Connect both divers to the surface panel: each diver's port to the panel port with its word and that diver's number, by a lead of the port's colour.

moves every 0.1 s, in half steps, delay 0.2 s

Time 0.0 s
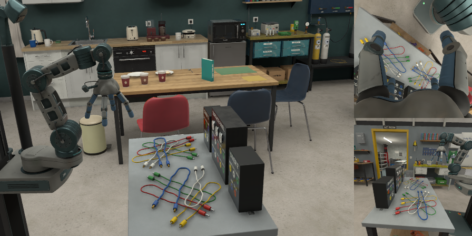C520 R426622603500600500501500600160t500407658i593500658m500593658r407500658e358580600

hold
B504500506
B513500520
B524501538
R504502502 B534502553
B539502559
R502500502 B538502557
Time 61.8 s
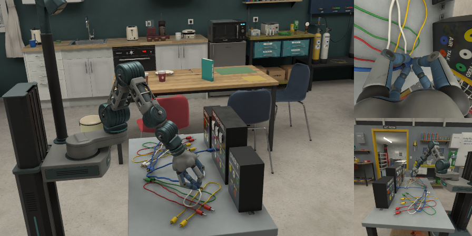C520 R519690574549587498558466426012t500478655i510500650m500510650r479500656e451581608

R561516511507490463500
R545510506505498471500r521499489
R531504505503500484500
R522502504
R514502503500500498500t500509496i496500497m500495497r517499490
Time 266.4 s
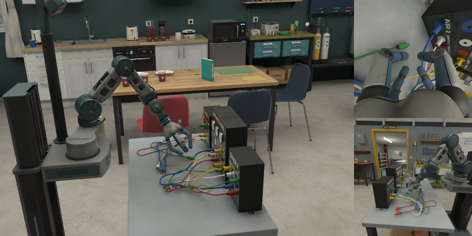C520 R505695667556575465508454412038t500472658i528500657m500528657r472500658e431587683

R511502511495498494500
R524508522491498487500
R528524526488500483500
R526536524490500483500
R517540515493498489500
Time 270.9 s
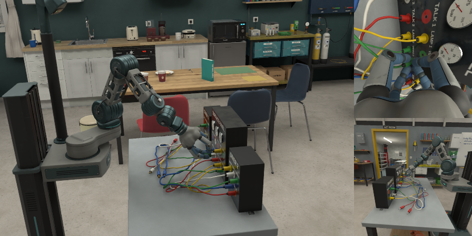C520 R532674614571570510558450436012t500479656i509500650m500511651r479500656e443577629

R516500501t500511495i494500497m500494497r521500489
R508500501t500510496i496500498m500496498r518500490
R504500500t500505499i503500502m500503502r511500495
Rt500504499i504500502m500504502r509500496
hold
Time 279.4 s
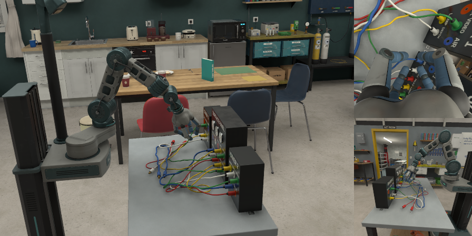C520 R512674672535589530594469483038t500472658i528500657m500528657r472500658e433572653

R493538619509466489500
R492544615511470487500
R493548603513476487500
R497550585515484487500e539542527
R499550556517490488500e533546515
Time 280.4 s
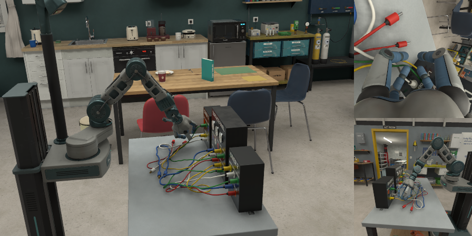C520 R511694715535575556587453510037t500472658i529500657m500528658r476500656e450587665

Rr493500503
Ri499500500r492500503
R490510505502500504500
R483512516506504503500r491500504
R472518529508508501500r491500504
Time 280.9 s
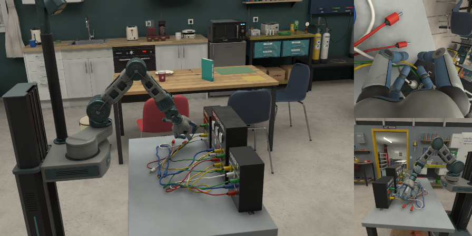C520 R510694715535575556587452510037t500472658i528500657m500528658r476500656e450587665

R465536537510512501500r490500504
R467554537510510501500
R468564527509504505500r490500504
R489548515
R500526498502502500500r497500501
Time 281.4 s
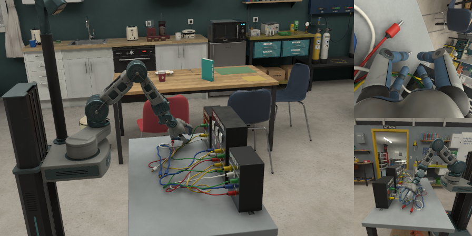C520 R504701722540571559587450501037t500472658i528500657m500528658r469500659e450591669

R500518496r498500501
R500518498r496500501
Rt500506500i495500501m500493500r504500501
R496516498t500512500i489500500m500488499r511500500
R494516499i489500500m500492499r510500500
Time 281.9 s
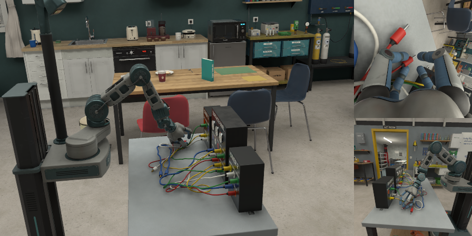C520 R505705723542569559586449499035t500473657i528500657m500527658r473500657e454596670

R494516501t500497500i495500500m500494500r498500500
R496518500t500499499i498500500m500499500r500500499
Rt500510496i493500496m500491496r512500495
R494518501t500516494i484500491m500483491r520500491
Rt500519492i479500488m500478487r526500487
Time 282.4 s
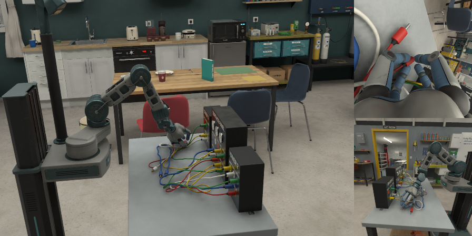C520 R504706722542569559586449499021t500478657i518500657m500518658r478500657e454596670

R496518500i484500491m500484490
Ri487500492m500487492
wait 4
R494504505501500506500t500521489i482500488m500483488r530500483
R493488509t500522489i481500488m500481488r531500482
R491462509501500506500t500522488m500481487
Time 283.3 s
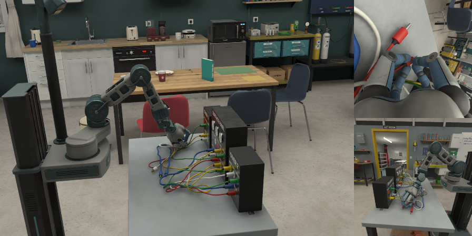C520 R504706722542569559586449499010t500480658i510500653m500509653r479500657e454596670

R492438503498500504500r533500481
R491420489499504506500t500518491i484500490m500484490r531500483
R490410475497510506500t500518490i481500488m500482488r535500480
R492406453497522506500
R492408434497534508500
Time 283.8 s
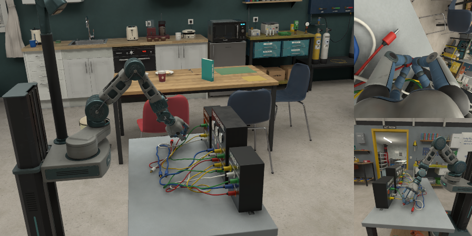C520 R502695723539572557588453500005t500484656i510500653m500508653r476500659e446586670

R495420420497544508500
R500434410497550508500
R503446403497552508500
R507456399499552506500
R513468392498550504500
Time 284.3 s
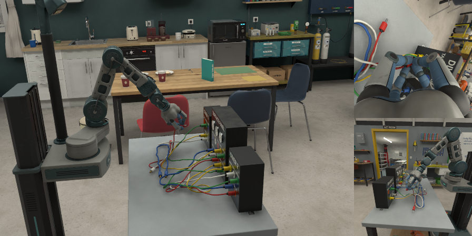C520 R501673705549577542587459473003t500486655i509500653m500508653r475500660e422571665

R518476388496544502500
R524486385496536500500
R526496385496528498500
R534506387496518496500
R540514390495508494500
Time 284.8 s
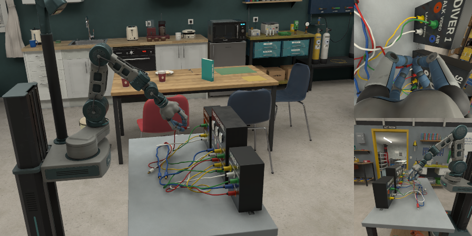C520 R504665677559579518570461441003t500486655i509500653m500508653r475500660e411568661

R549526395495502494500
R554532403497502492500e576520455
R559538422497502490500e580526455
R559538445499500488500e573532457
R555532469499500490500e561528468
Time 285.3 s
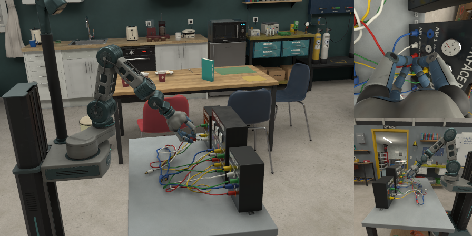C520 R516670648564576510563456436003t500487655i509500653m500508653r475500660e425570652

R543524488499500492500
R532512501499500494500
R524504502
R514498503
R508498501
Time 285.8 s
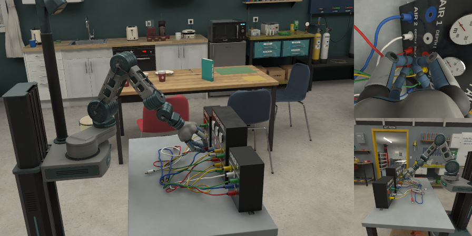C520 R529678641570571510559451436003t500487655i509500653m500508653r475500660e440576644

hold
hold
hold
R500500500
hold
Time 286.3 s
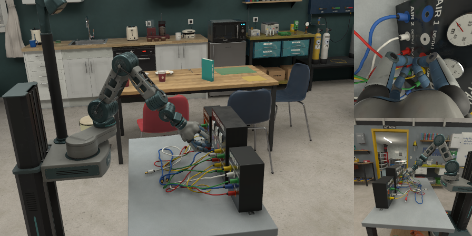C520 R531677641570571510559450436003t500487655i509500653m500508653r475500660e441576644

hold
R512490505500494498500t500522485i471500477m500471477r547500466
R523482508502488498500t500524484i469500474m500469474r549500463
R523488506t500524484r550500462
R516496501i469500474m500469474
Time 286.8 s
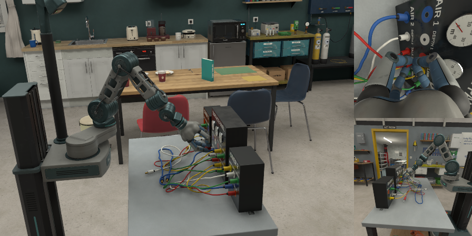C520 R532677641570570511560450437002t500487654i509500653m500508653r475500660e441576644

R510498503
R512496501498500502500
R516496501
R518496502500500502500
R518498502500500502500
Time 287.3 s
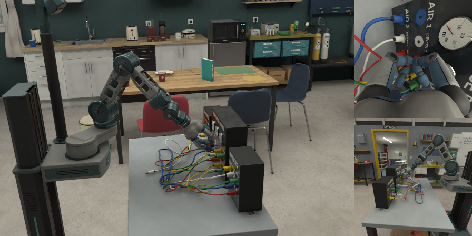C520 R535675642569571513562451439001t500488654i509500653m500508653r475500660e443577644

hold
hold
hold
hold
R516498503500498496500
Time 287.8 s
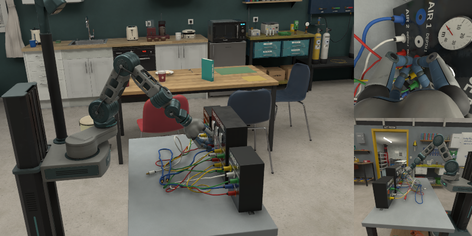C520 R536675642567573513564453439001t500488654i509500653m500508653r475500660e443577644

R514498501
R502500500501498492500
R492502499501498488500
R496502500
R502502500
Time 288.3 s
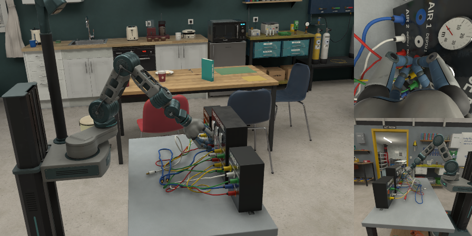C520 R535675642568572514563452439001t500488654i509500653m500508653r475500660e443577644

R510500501
R512498501500498502500
R514496501500498504500
R518496500500500504500
hold
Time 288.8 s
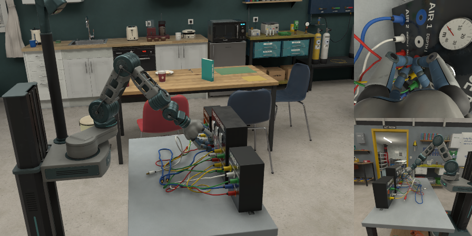C520 R535675642569571514563451440001t500488654i509500653m500508653r475500660e443577643

hold
hold
R512498501
R502500500500502496500
R492502499499506494500
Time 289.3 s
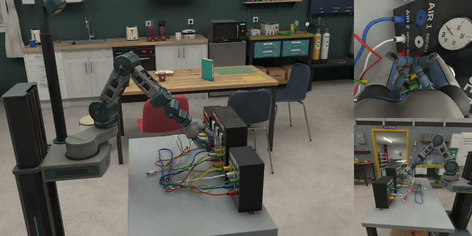C520 R536675642567573514564453440001t500488654i509500653m500508653r475500660e443577643

R496502498
R502500500500502500500
R510500499
R510500501498500502500
R510496501498500504500
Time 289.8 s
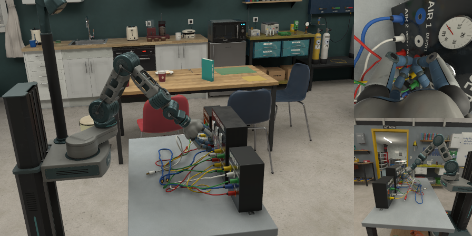C520 R536675642569571512561451438001t500488654i509500653m500508653r475500660e443576644

R508496501499500506500
R508496499
R506498499500500500500
R504498500
hold
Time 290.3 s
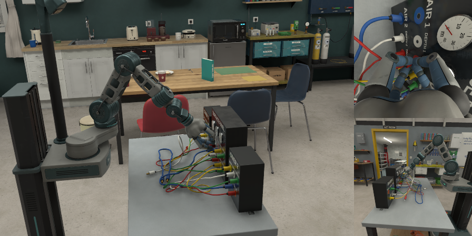C520 R537675642566574511563453438001t500488654i509500653m500508653r475500660e444577645

hold
R512498501500496500500t500524483i467500472m500468472r552500460
R520498500t500525482i466500470m500467470r552500458
R522500502500500496500
R516502505501506490500t500520487i473500479m500473479r543500471
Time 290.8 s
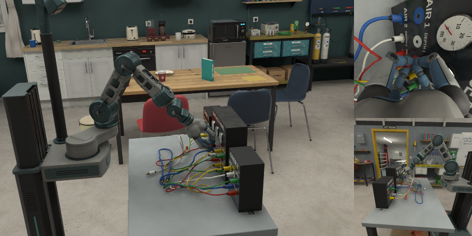C520 R538675642566574512564454439001t500488654i509500653m500508653r475500660e444577645

R508500503501504494500t500507496i490500494m500490494r516500493
R504498502500498502500t500499500i501500500m500501500r499500500
Rt500497500i503500500m500503500r497500500
Rt500495500i504500500m500504500r496500499
R500502500t500489502i510500502m500511502r498500498
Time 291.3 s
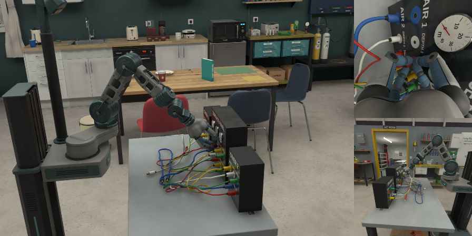C520 R539675643567574512563453438004t500486655i511500654m500510654r472500661e445577645

Rt500487503i511500503m500512503r501500497
R498498500i510500503m500512503r503500498
R500492500500500498500t500497501i510500503m500511503r503500499
R498484500i510500503m500511503
R494476499500502496500t500504500i502500502m500503503r506500499
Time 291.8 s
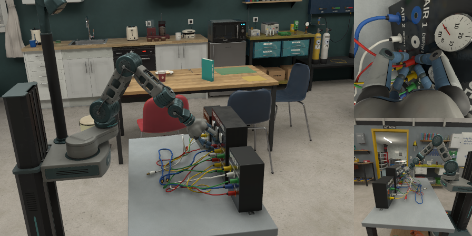C520 R539675643567574512563453438026t500473657i519500655m500518655r471500658e445577645

R481478494501502490500t500504501i499500502m500500503r506500500
R467488489501502486500t500504500m500498501r506500500
R459506490501504484500t500505500i496500500m500495500r505500500
R459522492501504486500t500506500i495500500m500494500r506500500
R474536496i495500500r506500500
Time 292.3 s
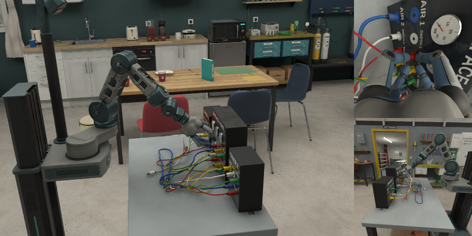C520 R534671641573568511558448437026t500477658i522500658m500522658r478500658e440575645

R488542497t500505500i495500500m500495500r505500500e517520488
R500536500t500505500i495500500m500494500r506500500
R502524502t500504501i495500500m500494500r506500500
R506514499t500502502i495500500m500494500r506500500
R506508499t500502502i495500500m500494500r506500500
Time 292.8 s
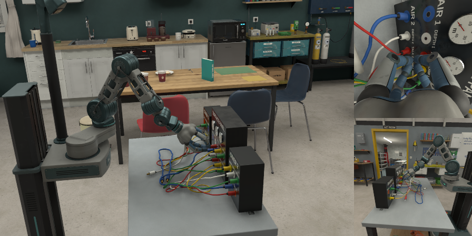C520 R530679641576564510554446436006t500489656i515500658m500514658r485500658e441578642

R508506499t500503501i494500500m500494500r507500499
R512504501t500505500i493500499m500493499r508500498
R516504501t500501499i492500498m500496498r510500497
R522502502i490500498
R530500501500496500500r511500497
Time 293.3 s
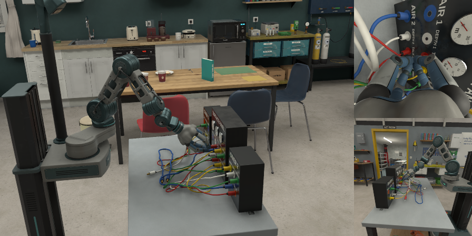C520 R530679641576565510554446436002t500490659i512500660m500511660r487500660e443579642

R536498501500492498500t500509496i487500493m500487494r515500492
R544498500500486498500t500522487i469500478m500469479r533500477
R548498500500486496500t500532477i456500460m500455462r547500458
R549496504499498494500t500536473i452500454m500452455r550500451
R549494506499512494500t500535473r550500452
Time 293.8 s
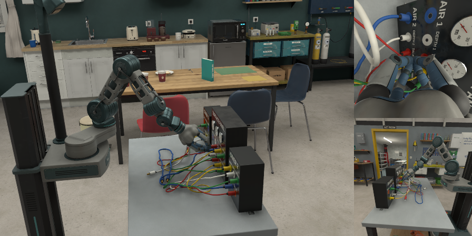C520 R531679641573566516560448440002t500489658i510500659m500510658r489500660e444579640

R539498511500526496500m500453456
R539498511500530496500t500534474
R539500507
R538502503499498494500
R536502499499488494500i454500456
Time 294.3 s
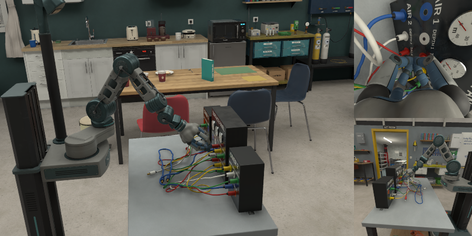C520 R532679641575566504551447432000t500490658i509500658m500509658r490500660e443578645

R534502499500486496500
R532500501500492496500
R532500501
hold
hold
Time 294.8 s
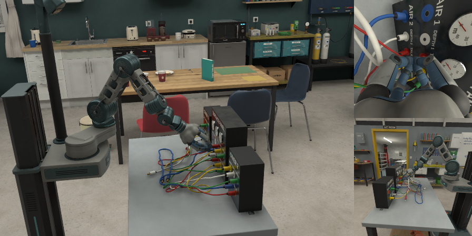C520 R532679641575566510555447436000t500490658i509500658m500509658r490500660e444579643

R518500500t500530478i458500462m500457462r545500458
R504500500t500512490i479500482m500479483r524500480
Rt500490498i508500496m500507496r494500494
Rt500482500i519500499m500519500r483500498
R502500500t500480502i521500501m500521501r481500499
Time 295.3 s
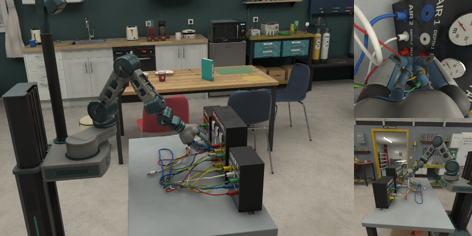C520 R532679641575565510555446436000t500490657i509500658m500509658r489500660e443578642

R492500499t500481503i519500502
R484492497t500487502i508500501m500507501r494500501
R480482496i501500500m500501500
R477472492i498500501
R479466488t500503500i498500500m500499500r501500500
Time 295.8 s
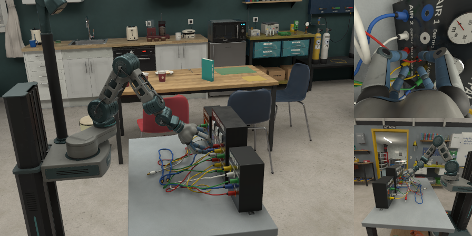C520 R530678640576564510554446436044t500466658i531500657m500529657r471500657e442578642

R486470477t500507500
R493478468i499500500
R499488468
R502494474
R503498486t500501499
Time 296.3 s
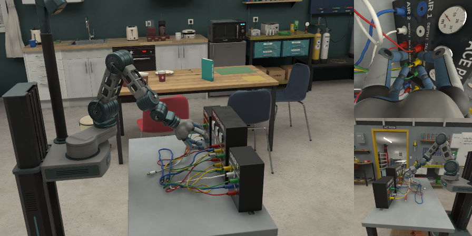C520 R526671636576564510554446436039t500470658i528500657m500529657r472500658e435573642

hold
R500500498
hold
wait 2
R482492500499500506500
R460484504499500514500
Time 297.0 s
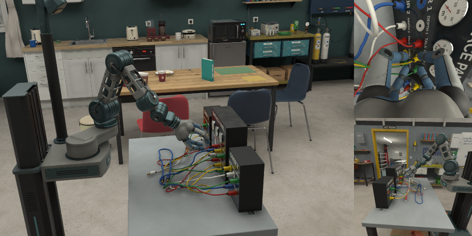C520 R526670632576564510554446436037t500472657i528500657m500528657r472500657e435573640

R437478518498496522500
R425476537496490526500
R421480561493476531500
R425486581491462531500
R438494592489450529500
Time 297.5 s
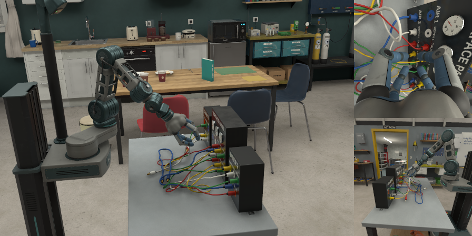C520 R512666638564576512566454440037t500472657i528500657m500528657r472500657e424569647

R451500601488444527500
R461506604490440523500
R469512605492436521500
R477514604491436517500
R485518608491436513500
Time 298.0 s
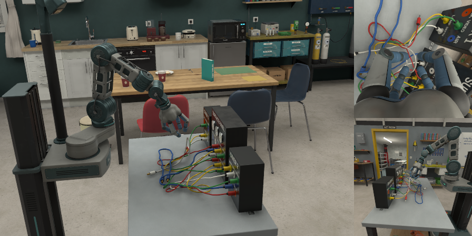C520 R497666663535590527594469483037t500472657i528500657m500528657r472500657e416567654

R490522611493438509500e548522526
R498528609495442507500
R507532602496450502500
R520534587498462498500
R528532562501480494500
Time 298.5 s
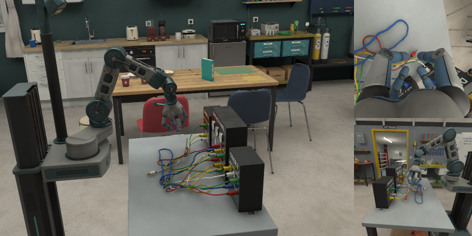C520 R494672692508595532590479538037t500472657i528500657m500528657r472500657e428571660

R529526538503494494500
R521516514504500496500
R512508503
R504502500502502498500
hold
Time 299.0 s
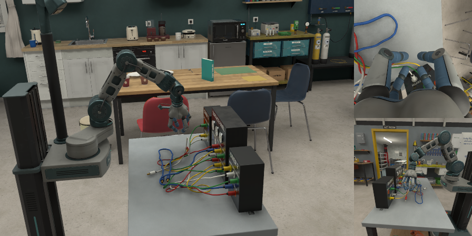C520 R500679704506594533583477550037t500472657i528500657m500528657r472500657e439577665

hold
hold
hold
R509500493500498500500
R519502486500494498500
R527504484501480494500
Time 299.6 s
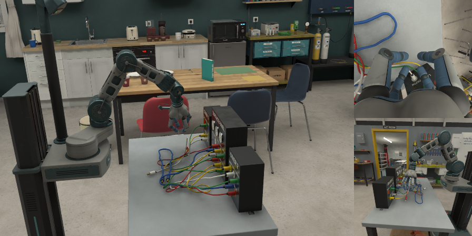C520 R500679704507594533583476550037t500472657i528500657m500528657r472500657e439577665

R527506484503466490500
R527510484505456488500
R525512484505452486500
R521514488505454484500
R515518491505462486500
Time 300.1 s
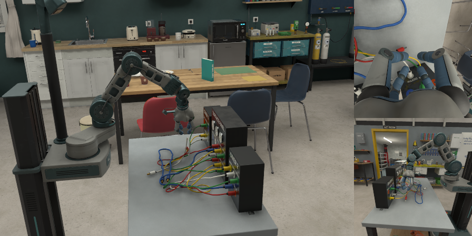C520 R507680700505593537565469569037t500472657i528500657m500528657r472500657e446579662

R511520491505474490500
R509520493503484494500
R504514496
R502508500
hold
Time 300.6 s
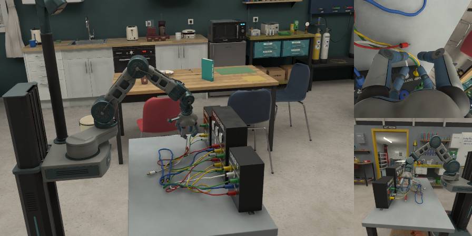C520 R510685698504591542541461582037t500472657i528500657m500528657r472500657e453583658

R500500500
hold
hold
R486502505500500496500
R473506510501500492500
R463512515503500484500
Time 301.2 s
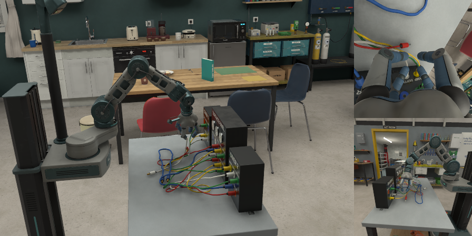C520 R510686698504591542541461582037t500472657i528500657m500528657r472500657e454583658

R461520517504500476500e447490519
R463528515503500472500e451496518
R465534511502500474500e469498513
R478544506500500482500e497506508
R489548507501500492500e515518507
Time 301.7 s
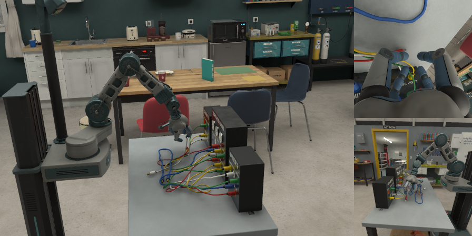C520 R501691702521587544533451581037t500472657i528500657m500528657r472500657e443581662

R497542506e521524506
R504532502
R514520495
R519512490
R521506488
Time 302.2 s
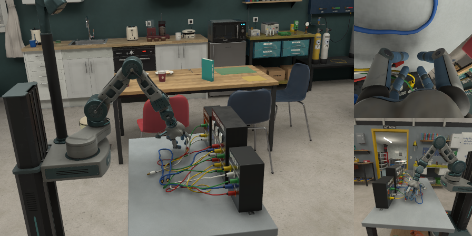C520 R500701703526586545530449581037t500472657i528500657m500528657r472500657e446585664

R517506486
R515506487
R511506491
hold
hold
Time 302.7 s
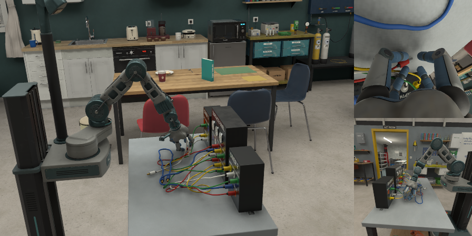C520 R504703700526586545530449581037t500472657i528500657m500528657r473500657e450588662

hold
hold
hold
R506502495503500506500r499500501
R512502495505500514500
R515502493506500520500
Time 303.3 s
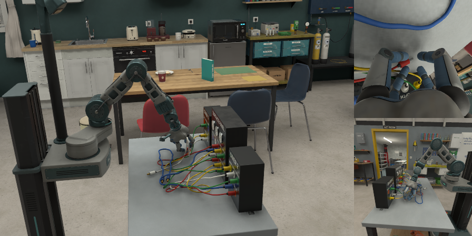C520 R505704700526586545530449581037t500472657i528500657m500528657r473500657e451588661

R513502493506498520500r498500500
R511504493508498519500
R511504493508500517500
Rr497500501
R504502498500500504500r496500501
